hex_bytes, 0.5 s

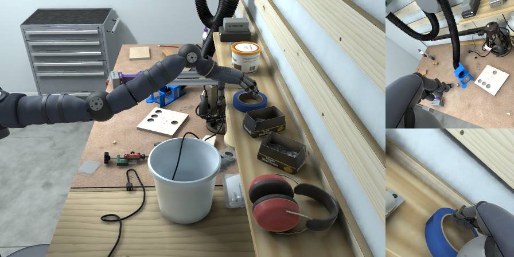R 146 600 1072, 30 96 2, 95 -30 3, 96, tips 15 -12 123, 21 106 124, 4 107 125, -12 107 122, -28 102 104. L -530 310 1310, 0 100 0, -69 0 -72, 96, tips 15 12 123, 21 -106 124, 4 -106 125, -13 -107 122, -28 -104 102. Camera 1044, 0 56 83, 100 0 0

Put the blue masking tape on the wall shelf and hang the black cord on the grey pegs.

7EF824669800800800000800800800800800800800800800800800800800800800800800800800800800000800800800800800800800800800800800800800800800
